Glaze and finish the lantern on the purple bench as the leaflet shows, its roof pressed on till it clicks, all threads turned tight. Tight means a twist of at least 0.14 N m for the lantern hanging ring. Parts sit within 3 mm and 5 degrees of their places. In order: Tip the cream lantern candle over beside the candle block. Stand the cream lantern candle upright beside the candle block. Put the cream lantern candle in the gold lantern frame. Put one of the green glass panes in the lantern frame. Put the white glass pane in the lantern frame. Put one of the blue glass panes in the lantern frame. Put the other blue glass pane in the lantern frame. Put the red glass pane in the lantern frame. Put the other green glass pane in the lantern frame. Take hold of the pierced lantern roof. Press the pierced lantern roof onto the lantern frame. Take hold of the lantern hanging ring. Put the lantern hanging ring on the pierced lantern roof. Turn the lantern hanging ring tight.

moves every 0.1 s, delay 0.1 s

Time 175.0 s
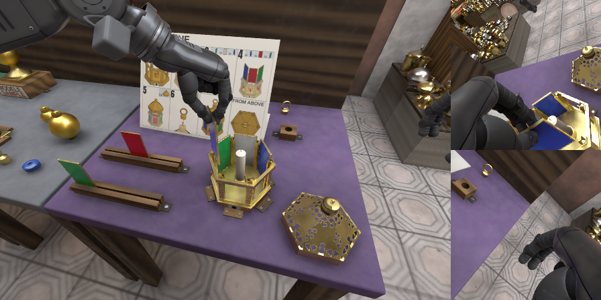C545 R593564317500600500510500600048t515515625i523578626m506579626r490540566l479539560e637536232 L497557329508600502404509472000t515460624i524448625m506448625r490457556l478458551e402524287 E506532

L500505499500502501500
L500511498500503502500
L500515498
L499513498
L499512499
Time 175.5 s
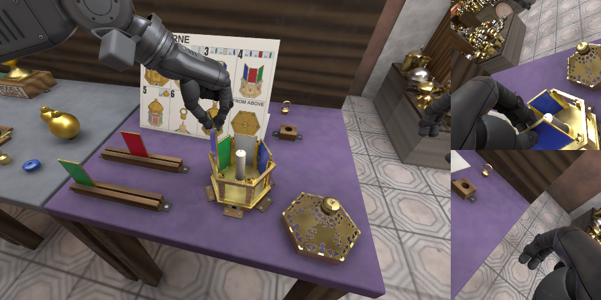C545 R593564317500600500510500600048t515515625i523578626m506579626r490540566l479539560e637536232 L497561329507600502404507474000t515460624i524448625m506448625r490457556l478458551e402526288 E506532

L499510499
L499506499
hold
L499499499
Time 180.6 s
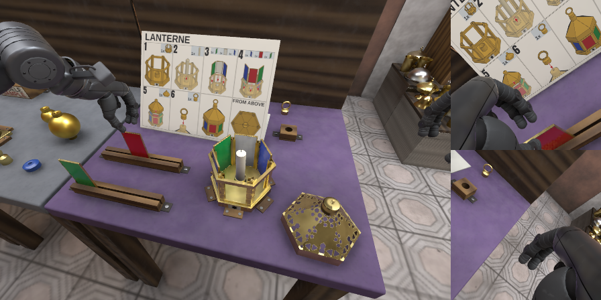C545 R593564317500600500510500600048t515515625i523578626m506579626r490540566l479539560e638536232 L442579354500600500476500403019t515470624i524436625m506436625r490460566l478461560e383532271 E506532

L500501499
hold
hold
hold
hold
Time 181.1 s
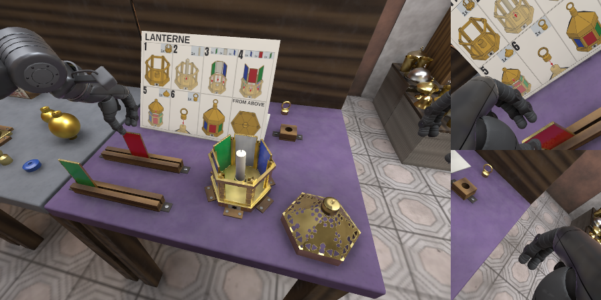C545 R593564317500600500510500600048t515515625i523578626m506579626r490540566l479539560e638536232 L442580354500600500476500403019t515470624i524436625m506436625r490460566l478461560e383533271 E506532

hold
L501498499
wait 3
L500508501t500498500i500503500m500503500
L500517502t500496500i500505500m500505500
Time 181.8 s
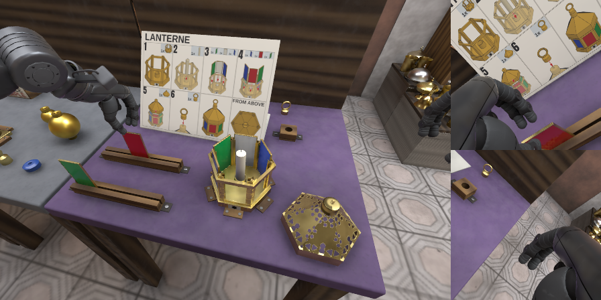C545 R593564317500600500510500600048t515515625i523578626m506579626r490540566l479539560e638536232 L442580354500600500476500403019t515470624i524436625m506436625r490460566l478461560e383532271 E506532

L500520501i500505500m500505500
L500515500501499500500t500497501i500505500m500505500
L499508499t500497501i500505500m500505500
Lt500496500i500505500m500505500
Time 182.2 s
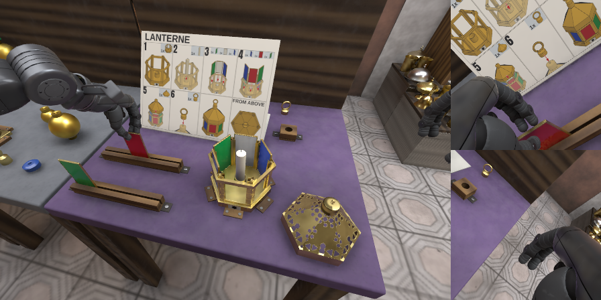C545 R593564317500600500510500600048t515515625i523578626m506579626r490540566l479539560e638536232 L442587355500600500476500403010t515467624i524442625m506441625r490460566l478461560e383535272 E506532

Lt500494500i500506500m500506500
L500499499t500494500m500505500
Lt500498499i499502499m500501499
Lt502482493i497508496m499507495r500500499l500500499
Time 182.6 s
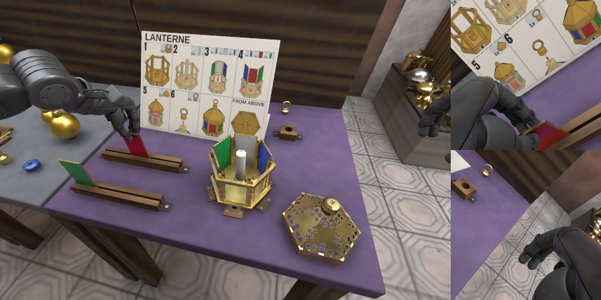C545 R593564317500600500510500600048t515515625i523578626m506579626r490540566l479539560e638536232 L442588355500600501477501403001t515463625i524447626m507447626r490460566l478461560e383535272 E506532

Lt504467483i496515492m498514491r500500497l501500497
Lt506459475i495521489m498520488
Lm497519488r500500497
L500492499t505460476i492521490m495520488r500500497l501500498
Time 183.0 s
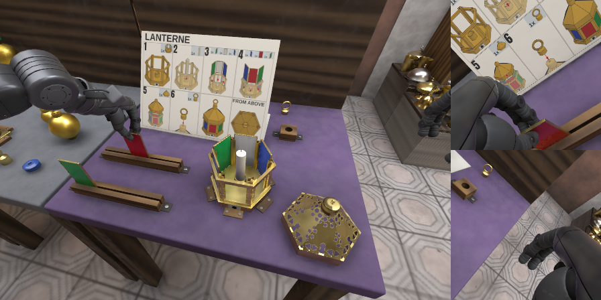C545 R593564317500600500510500600048t515515625i523578626m506579626r490540566l479539560e638536232 L442588355500600501477500403000t516461624i526448625m509448625r490460564l479461557e383535272 E506532

L500481499i494522489l500500498
L500467499r500500497l500500498e503487498
L500456499r500500497l500500498e504483497
L500448499501501500500e506481498
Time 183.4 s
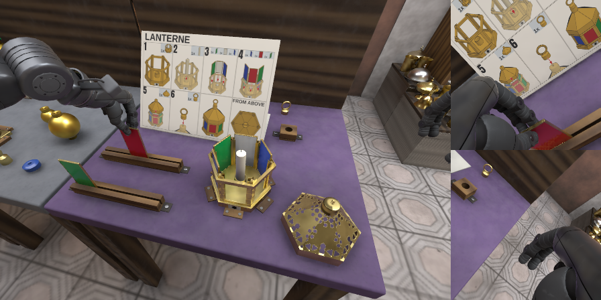C545 R593564317500600500510500600048t515515625i523578626m506579626r490540566l479539560e638536232 L442582355500600501477501403000t515460624i524448625m507448625r490460561l479460555e383533272 E506532

L500444499r500499498l500499498
L507446495501500500500
L518454488501500500500
L531468481502500499500r499499499l500499499
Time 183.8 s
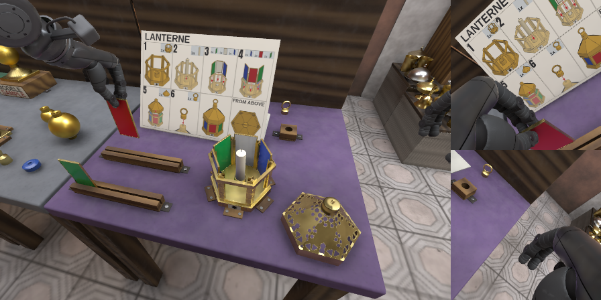C545 R593563317500600500510500600048t515515625i523578626m506579626r490540566l479539560e638536232 L444559354500600502476502403000t515460624i524448625m507448625r490459558l479460552e387524271 E506532

L542483476e512481502
L548495472501500500500
L549500471501500500500t507460476r500499499l500499499
L549501471
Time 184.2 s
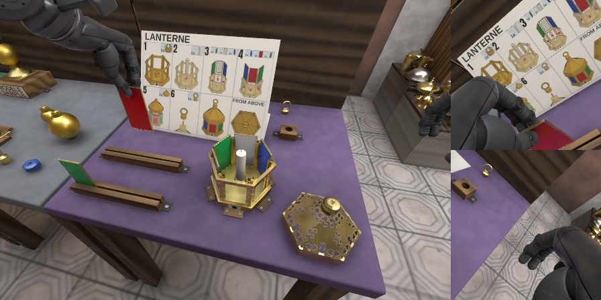C545 R593563317500600500510500600048t515515625i523578626m506579626r490540566l479539560e638536232 L458553346501600504476504403000t515460624i524448625m507448625r490459557l478459552e390519272 E506532

L548500472501500499500e522481509
L549500472502500499500e526478509
L549499471e529478509
L549500471e533479510
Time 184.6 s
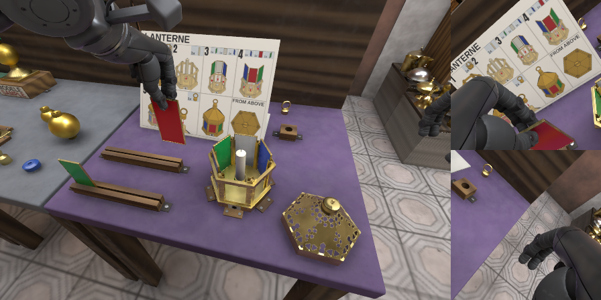C545 R593564317500600500510500600048t515515625i523578626m506579626r490540566l479539560e637536232 L478553335501600506476506403000t515460624i524448625m507448625r490458556l478458551e399511275 E506532

L548501471501500500500e536479510
L546500473e538479508
L542500475501500499500e537482506
L533504480501500499500e530488505
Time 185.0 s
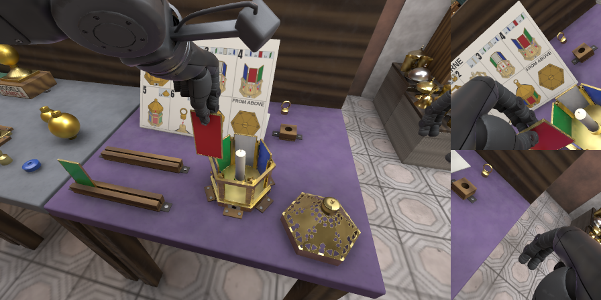C545 R593564317500600500510500600048t515515625i523578626m506579626r490540566l479539560e637536232 L499554323501600508476508403000t515460624i524448625m507448625r490458556l478458551e416501280 E506532

L521508487e520494505
L509508493
L502505497
hold
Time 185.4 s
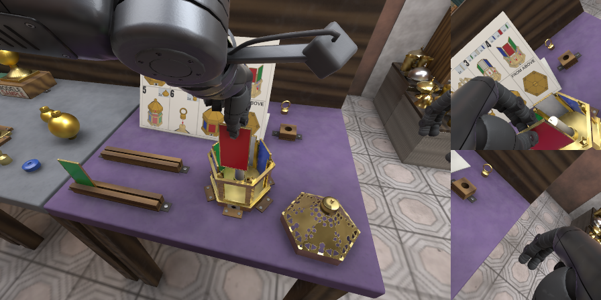C545 R593563317500600500510500599048t515515625i523578626m506579626r490540566l479539560e637536232 L507556319502600509477509403000t515460624i524448625m507448625r490458556l478458551e422499281 E506532

L499499499
hold
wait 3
L497499499
hold
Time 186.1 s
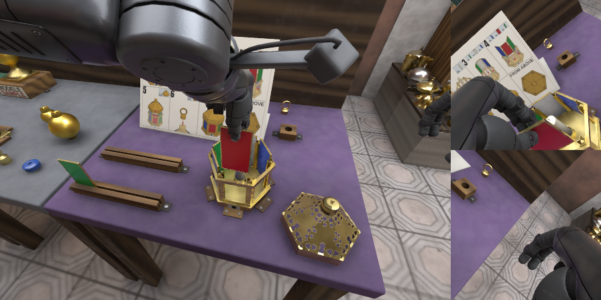C545 R593563317500600500510500600048t515515625i523578626m506579626r490540566l479539560e637536232 L508557319502600509476509403000t515460624i524448625m507448625r490458556l478458551e422499281 E506532

hold
hold
L499504500499499499500
L500510501498498499500
L499514500498498499500
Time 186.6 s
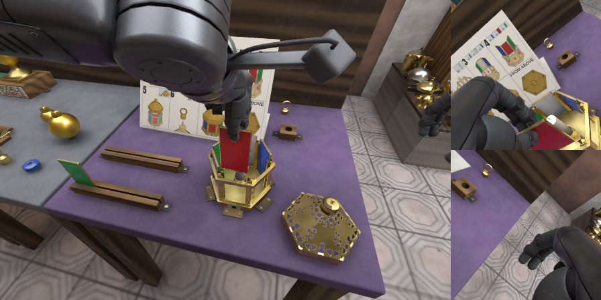C545 R593563317500600500510500600048t515515625i523578626m506579626r490540566l479539560e637536232 L507558319502600508477509403000t515460624i524448625m507448625r490458556l478458551e422499281 E506532

L499513499
L499512499
L499510499
L499506499
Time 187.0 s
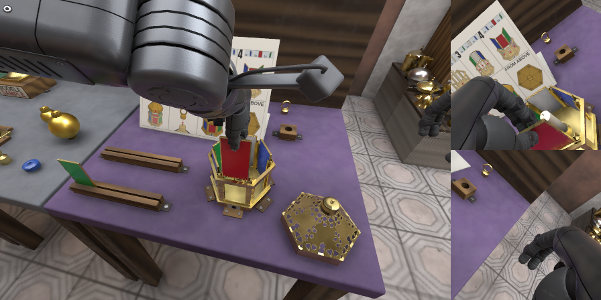C545 R593563317500600500510500600048t515515625i523578626m506579626r490540566l479539560e637536232 L507564319503600506479507403000t515460624i524448625m507448625r490458556l478458551e423502284 E506532

hold
hold
hold
L499507499
L499517499e503504505
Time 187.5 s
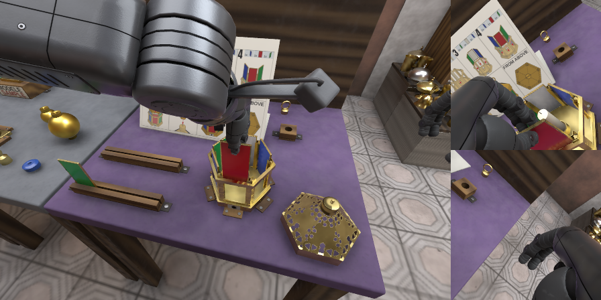C545 R593563317500600500510500600048t515515625i523578626m506579626r490540566l479539560e637536232 L507565319503600506479507403000t515460624i524448625m507448625r490458556l478458551e423502284 E506532

L499529499e505507509
L499533499e507509511
L499531499e506511512
L498526499e505510510
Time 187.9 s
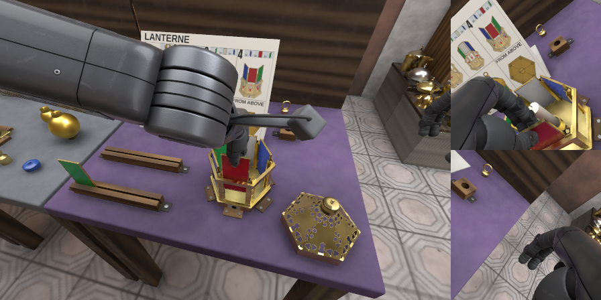C545 R593563317500600500510500600048t515515625i523578626m506579626r490540566l479539560e637536232 L507575319503600506479507403000t515460624i524448625m507448625r490458556l478458551e425505287 E506532

L499518499e504508508
L499512499t506469484i495517492m498516491r500499500e503504505
L499506499t502489496i498506498m499506497
Lt500501500i500499500m500499500r500501500
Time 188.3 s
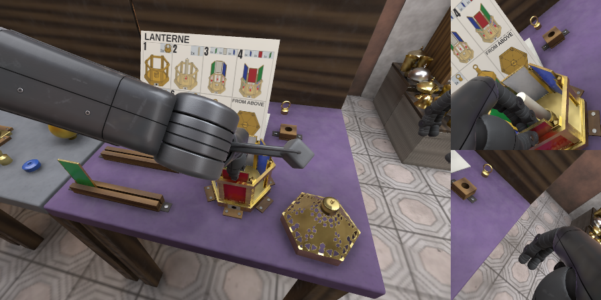C545 R593564317500600500510500600048t515515625i523578626m506579626r490540566l479539560e637536232 L507584319503600506479507403000t515461624i523448626m506448625r490458556l478458551e427508291 E506532

Lt500501500i501499500m501499500r500501500
Lt500501500i500498500m501498500
Lt500501500i500498500m500498500
Lt500505500i500492500m500494500r500500501l500501501
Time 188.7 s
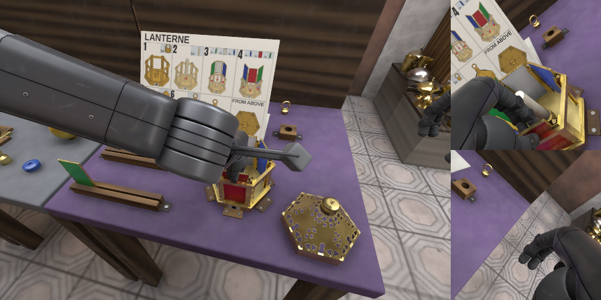C545 R593564317500600500510500600048t515515625i523578626m506579626r490540566l479539560e637536232 L507585319503600506479507403002t515463624i524446626m507446625r490458556l478458551e427508291 E506532

Lt500509500i500491500m500491500r500502503l500500503
Lt500506500m500493500r500501506l500501504
Lr500501504l501502506
Lm499499500r500500503
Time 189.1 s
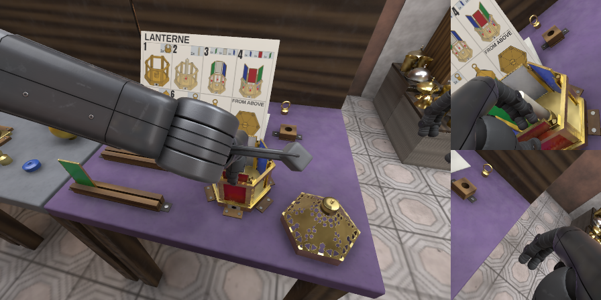C545 R593564317500600500510500599048t515515625i523578626m506579626r490540566l479539560e637536232 L507585319503600506479507403019t515470624i524437626m507437625r490460561l478459554e427508291 E506532

Lr500500502l500500502
Lr500500502l500500502
Lr500500502
Lr500500502l501501502
Lr500500502
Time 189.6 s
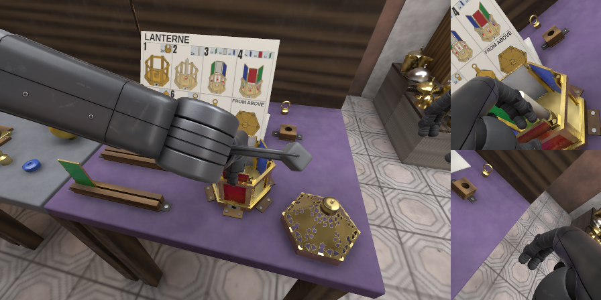C545 R593564317500600500510500600048t515515625i523578626m506579626r490540566l479539560e637536232 L507585319503600506479507403019t515471624i524436626m506436625r490460565l479461559e427508291 E506532

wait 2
L499487499
L496476499
L481472501
L464478503499500500500
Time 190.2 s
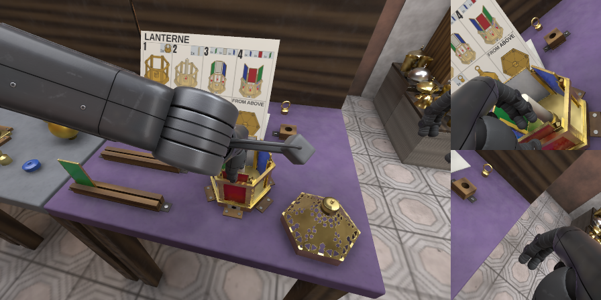C545 R593564317500600500510500600048t515515625i523578626m506579626r490540566l479539560e637536232 L507580319503600507479507403019t515471624i524436626m506436625r490460566l479461560e425506289 E506532

L449487505e448508478
L443495506498501501500e445514475
L441500506e446521473
L441500506
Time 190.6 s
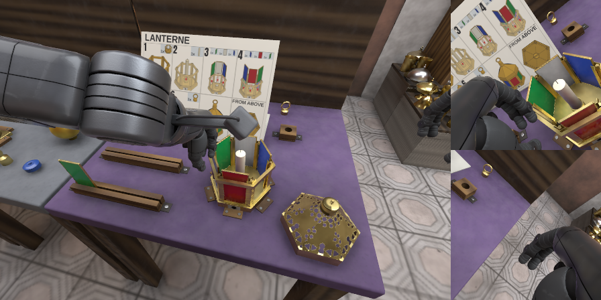C545 R593564317500600500510500600048t515515625i523578626m506579626r490540566l479539560e637536232 L490575321503600505478506403019t515471624i524436626m506436625r490460566l479461560e406509281 E506532

L441500506499500500500e447540472
L441500506499501501500
L440500506
L441500506499500501500
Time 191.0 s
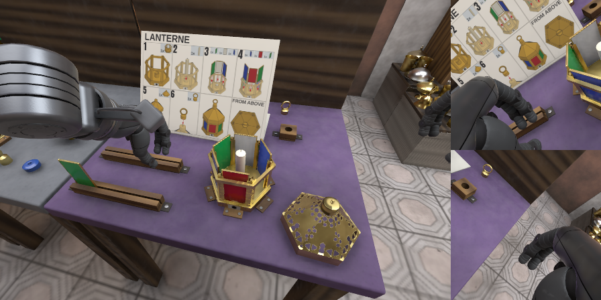C545 R593563317500600500510500600048t515515625i523578626m506579626r490540566l479539560e637536232 L466575324502600504477504403019t515471624i524436626m506436625r490460566l479461560e385524269 E506532

L442500506498500501500
L442500507
L442500507499501501500
L442500506
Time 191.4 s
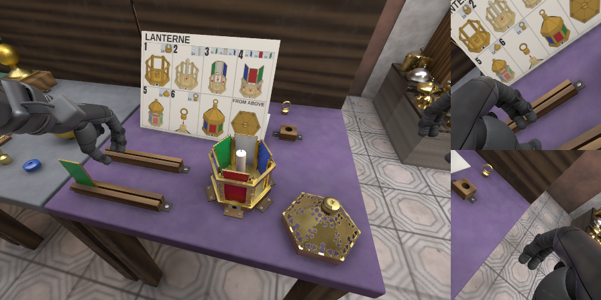C545 R593564317500600500510500600048t515515625i523578626m506579626r490540566l479539560e638536232 L443575326502600502477502403019t515471624i524436626m506436625r490460566l479461560e373539255 E506532

L445501505499500501500
L453503505499500501500
L467509503
L483513501
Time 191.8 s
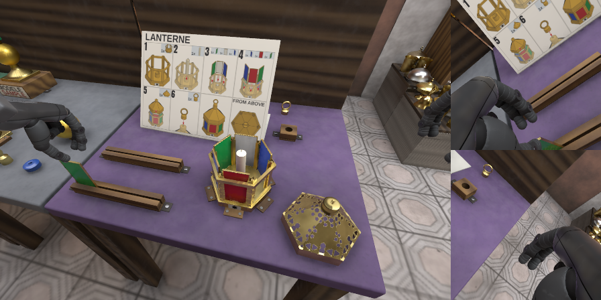C545 R594564317500600500510500600048t515515625i523578626m506579626r490540566l479539560e638536232 L421576329501600500476501403019t515471624i524436626m506436625r490460566l479461560e369550245 E506532

L495510500
L500503499500500501500
L501499499
hold
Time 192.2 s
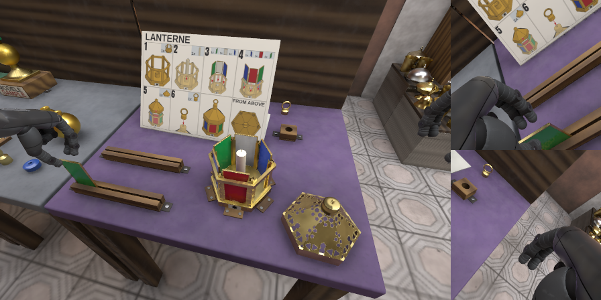C545 R594564317500600500510500599048t515515625i523578626m506579626r490540566l479539560e638536232 L417580329500600500476500403019t515471624i524436626m506436625r490460566l479461560e368552243 E506532

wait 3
L501499499
L502499499
hold
hold
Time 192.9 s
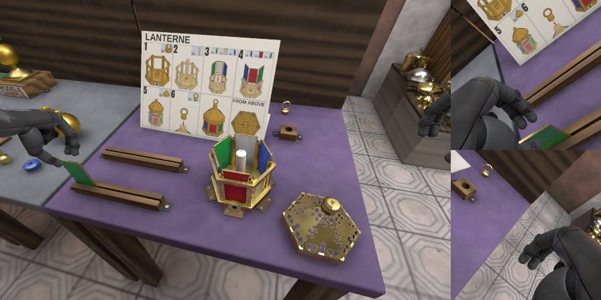C545 R593564317500600500510500600048t515515625i523578626m506579626r490540566l479539560e638536232 L417580329500600500476500403019t515471624i524436626m506436625r490460566l479461560e368552243 E506532

hold
L497506502t500495500i500507500m500505500
L495514505
L495518504t500495500i500507499m500505500
L498515501t500496500i499508499m500505500
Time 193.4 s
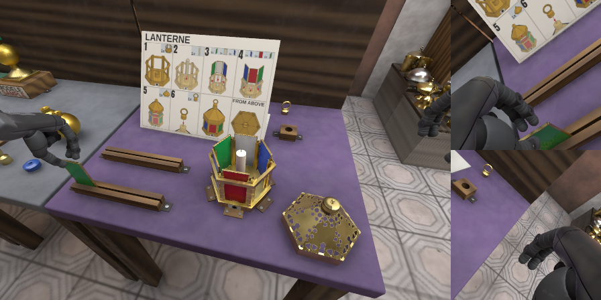C545 R593564317500600500510500600048t515515625i523578626m506579626r490540566l479539560e638536232 L416585331500600500476500403009t515466624i524443626m506441625r490460566l479461560e368553243 E506532

L500509499t500496500m500505500
Lt500496500i500505500m500505500
Lt500499500i500501500
Lt502484494i498508496m500507496r500500499l500500499
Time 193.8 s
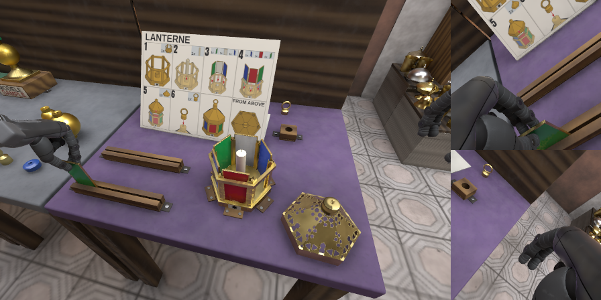C545 R593564317500600500510500600048t515515625i523578626m506579626r490540566l479539560e638536232 L416587331500600500476500403002t515464625i524447626m506446626r490460566l479461560e368553242 E506532

Lt504469484i495516492m499513491r500500497l500500497
Lt506459475i494521488m498518487l501500497
Lt506461477i496522489m497517489r500500497
Li498523488m497518489r500500497l501499497
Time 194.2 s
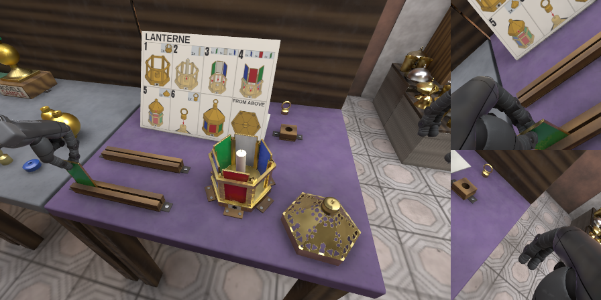C545 R594564317500600500510500600048t515515625i523578626m506579626r490540566l479539560e638536232 L416588331500600500476500403000t515460623i521448625m507448624r490460563l479461557e368553242 E506532

Li495522488
L500492499i494521489r500500497l500500498
L500480499r500499497l500500498
L500464499501498500500
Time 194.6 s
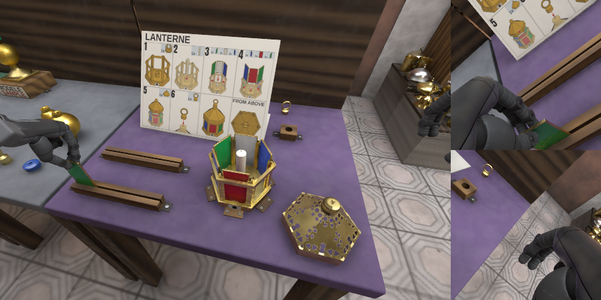C545 R594564317500600500510500600048t515515625i523578626m506579626r490540566l479539560e638536232 L416585331500600500476500403000t516461624i524448625m506448624r490460559l479460554e368553242 E506532

L500451499501495500500r500499498l500499498
L501443499500491500500
L502441499500488501500
L512447498501486501500r499499499l500499499
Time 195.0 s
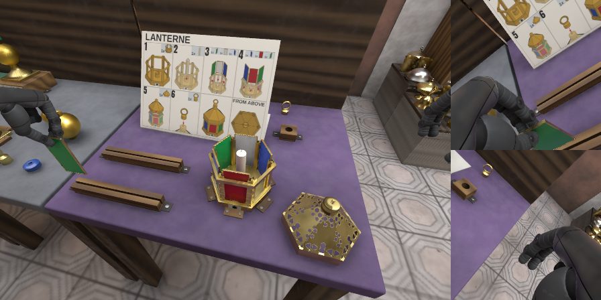C545 R594564317500600500510500600048t515515625i523578626m506579626r490540566l479539560e638536232 L416564331500600501487501401000t516461624i524449625m506448624r491459557l479459552e370546247 E506532

L529458497502484501500
L546473495501484501500e515463524
L556488494501485501500r500498499
L559496494501486501500
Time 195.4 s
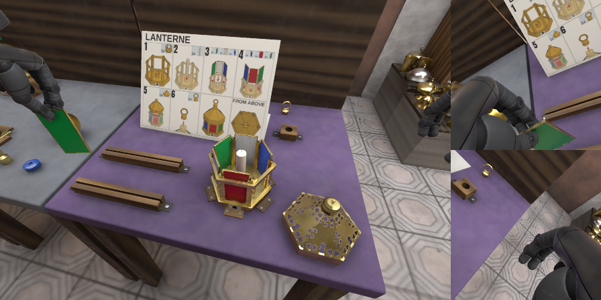C545 R593564317500600500510500600048t515515625i523578626m506579626r490540566l479539560e638536232 L431553330498600503508503400000t516461624i524449625m506448624r490458556l478458552e376532257 E506532

L560500494501486500500
L560500494501486499500e538460533
L559500494501486500500e545460533
L559499494501487500500e552462532
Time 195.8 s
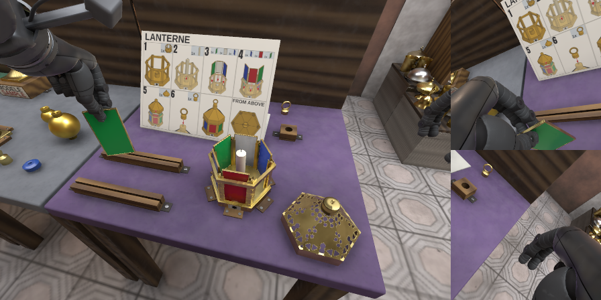C545 R593564317500600500510500599048t515515625i523578626m506579626r490540566l479539560e638536232 L452553328498600504525504403000t516461624i524449625m506448624r490457556l478458551e386521268 E506532

L560500494501487500500e558466531
L559500494501487500500e563466524
L559499494502486500500m498517490e567469520
L559499494502486499500e570475517
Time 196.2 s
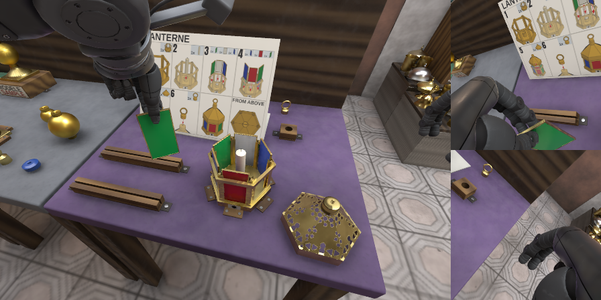C545 R593563317500600500510500599048t515515625i523578626m506579626r490540566l479539560e637536232 L479553326496600505544506411000t516461624i524449625m506448624r490457556l478458551e415503281 E506532

L559500494501486499500
L559500495501487500500
L558500495502487500500
L557500494502487500500e570499503
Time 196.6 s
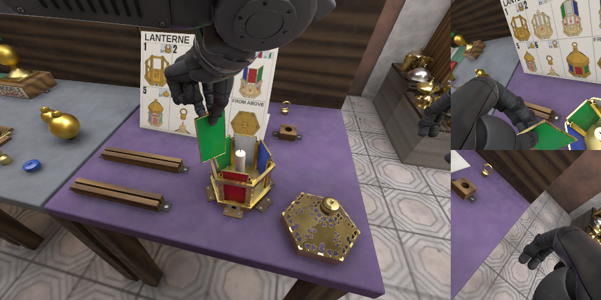C545 R593564317500600500510500599048t515515625i523578626m506579626r490540566l479539560e637536232 L503554324495600506561508421000t516460623i524449625m507447625r490457556l478458551e443499287 E506532

L553500494501488500500
L542503495501491500500e551513504
L526508497501494499500e532520511
L511509499e515517511
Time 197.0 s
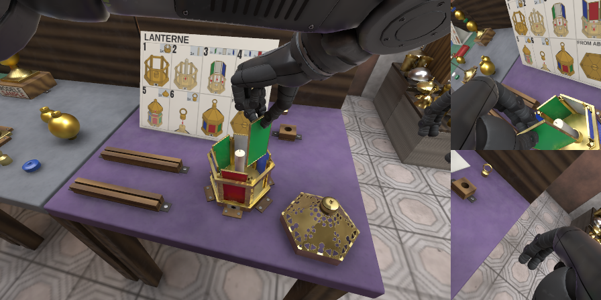C545 R593564317500600500510500599048t515515625i523578626m506579626r490540566l479539560e637536232 L519555323493600506570509429000t516460623i524449625m507447625r490457556l478458551e461500287 E506532

L503504500500499499500e507509506
hold
hold
L499499498
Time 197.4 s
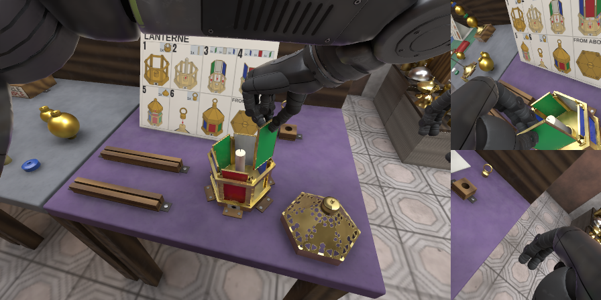C545 R593563317500600500510500600048t515515625i523578626m506579626r490540566l479539560e637536232 L521556322494600506572508431000t516460623i524449625m507447625r490457556l478458551e465505290 E506532

hold
L498500499500499500500
L498502500499497500500
L498504500499495500500
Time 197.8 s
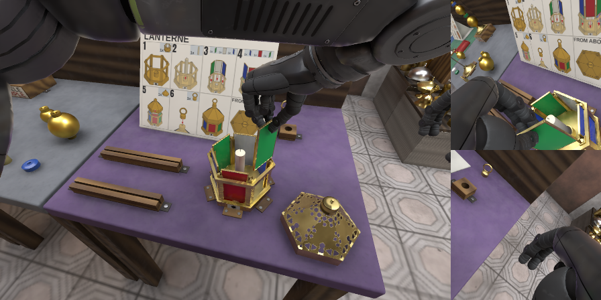C545 R593563317500600500510500600048t515515625i523578626m506579626r490540566l479539560e637536232 L521557322494600506572509431000t516460623i524449625m507447625r490457556l478458551e465505290 E506532

L498506500498495499500
L497507499498495499500
L497509499
L498511499499498500500e502511508
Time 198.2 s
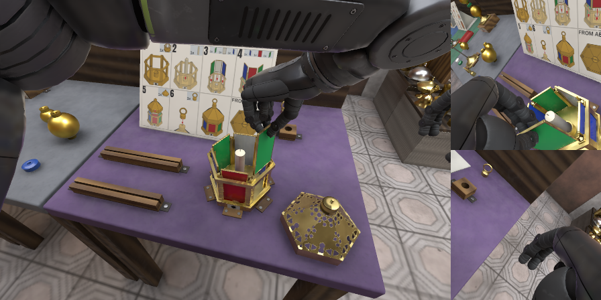C545 R593563317500600500510500600048t515515625i523578626m506579626r490540566l479539560e637536232 L521560322494600503577506436000t516460623i524449625m507447625r490457556l478458551e466506291 E506532

L499512499e501514510
L499510499e501513509
L499506499
hold
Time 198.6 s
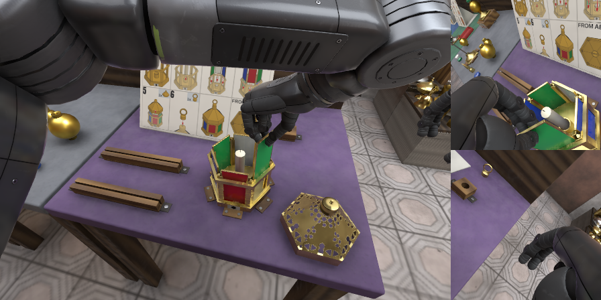C545 R593564317500600500510500600048t515515625i523578626m506579626r490540566l479539560e637536232 L521565323494600502577506437000t516460623i524449625m507447625r490457556l478458551e466512295 E506532

L499499499
hold
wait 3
L498499499
L497499499
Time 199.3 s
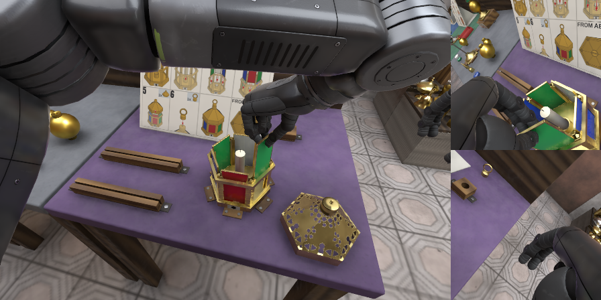C545 R593564317500600500510500600048t515515625i523578626m506579626r490540566l479539560e637536232 L521565323494600502577506437000t516460623i524449625m507447625r490457556l478458551e466512295 E506532

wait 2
Li493522488
hold
L499503499
L499512499
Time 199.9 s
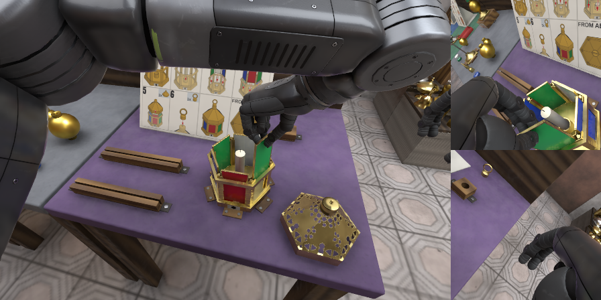C545 R593564317500600500510500600048t515515625i523578626m506579626r490540566l479539560e637536232 L520565323494600502577506437000t516460623i524449625m507447625r490457556l478458551e465512295 E506532

L499522499
L499530499
L499533499e502525513
L499530499e500526513
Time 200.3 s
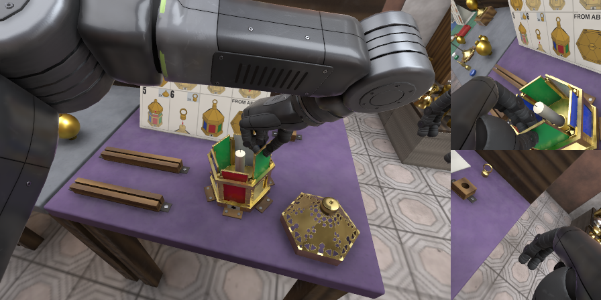C545 R593564317500600500510500600048t515515625i523578626m506579626r490540566l479539560e637536232 L520575323494600502577506437000t516460623i524449625m507447625r490457556l478458551e466518298 E506532

L499522500
L498514499
L499508498t502479491i497511495m498509495
L499504499t500499500i500500501m500501500
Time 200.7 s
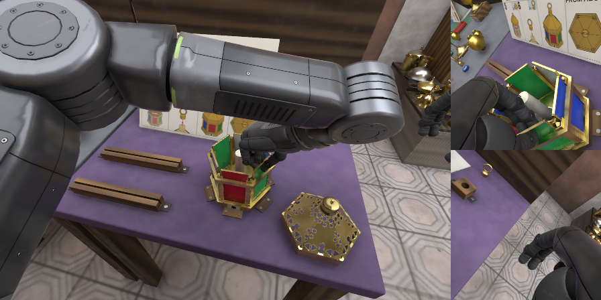C545 R593563317500600500510500600048t515515625i523578626m506579626r490540566l479539560e637536232 L520584323494600502577506437000t516461623i524449625m507447625r490457556l478458551e466523301 E506532

Lt500501500i500499500m500499500
L498500499t500501500i500499500m501499500
Lt500501499i500496500m500498499
Lt500501499i500496499m500497499
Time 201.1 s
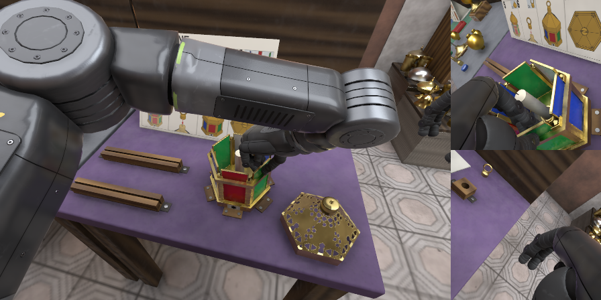C545 R593563317500600500510500600048t515515625i523578626m506579626r490540566l479539560e637536232 L520584323494600502577506437002t516464624i524449626m507446625r490457556l478458551e466524301 E506532

Lt500508500i501487499m500491500r500502504l500501501
Li500486499l501503503
Lt500505501i500491500m499494501r500502507l501502505
Li499498500l500501503
